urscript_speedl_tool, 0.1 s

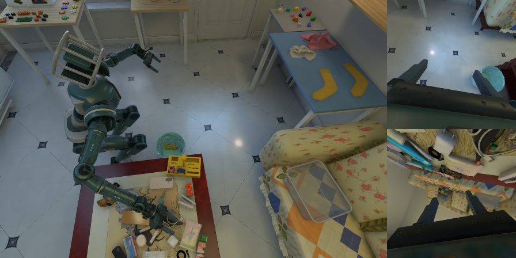R -70 1084 79, 77 48 -41, 13 52 85, 66. L -253 1027 1219, 71 70 -4, -6 0 -100, 110. Base. Camera 1738, 3 85 52, 100 -3 0

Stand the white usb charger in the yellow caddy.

speedl(in_tool([0.112, -0.062, 0.004, 0.19, 0.58, 1.33]), a=5) # right
rq_move(101) # right
speedl(in_tool([0.000, 0.000, 0.000, 0.00, 0.00, 0.00]), a=5) # left
rq_move(0) # left
set_base([0.000, 0.000, 0.00])
